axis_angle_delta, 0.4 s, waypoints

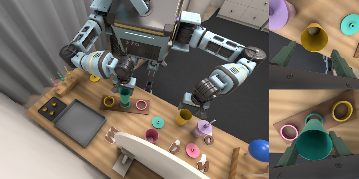R 432 4 156, 1 0 -100, 1 -100 0, 66. L 433 361 153, -1 0 -100, 0 -100 0, 79. Base. Camera 814 147 814, -53 -12 -84, -28 96 4

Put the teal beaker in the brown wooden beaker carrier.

right position: 0.0 0.0 -4.1; rotation: 0.00 0.00 1.00 0.5; gripper: 6.2
left position: 0.0 0.0 0.0
base: 0.0 0.0 0.0
